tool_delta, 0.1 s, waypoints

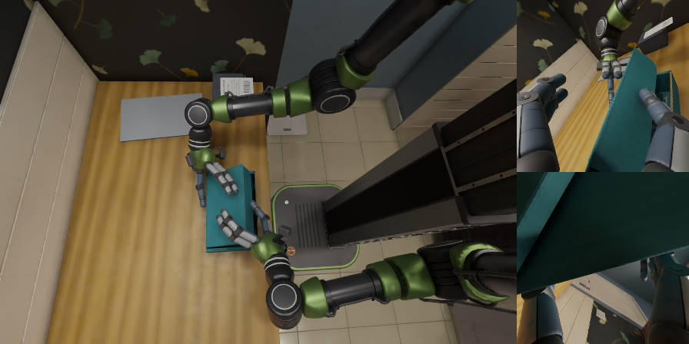R -71 705 175, 38 21 -90, 61 -79 7, 126, tips 0 -76 145, 12 74 147, -12 75 146. L -4 637 121, -62 8 78, 59 70 39, 105, tips 0 63 145, 12 -59 147, -12 -59 147. Base. Camera 1675, 6 94 33, 100 -7 0

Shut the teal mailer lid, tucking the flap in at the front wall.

R514498505508515478500i500500500m500500500 L480527499500499505501t500500501i500500500m500501500 B500500500
